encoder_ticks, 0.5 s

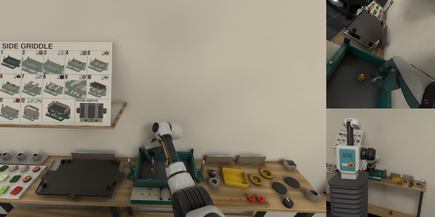R joints 49 -6 58 25 -84 -55, 635 -92 74, 2 -2 -100, 50 87 -1, 4, tips 15 36 124, 24 53 125, 6 57 126, -10 43 56, -22 41 51. Torso joints 391. Base. Head -13 28. Camera 89 -23 680, 85 -20 -49, -23 -97 0
2607,1985,2703,2337,1096,1422,4,15,36,124,24,53,125,6,57,126,-10,43,56,-22,41,51,391,0,0,2048,1899,2368

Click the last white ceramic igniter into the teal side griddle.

2580,1999,2724,2375,1120,1405,0,13,44,121,23,53,125,6,50,122,-10,43,56,-22,41,52,391,0,0,2048,1899,2368
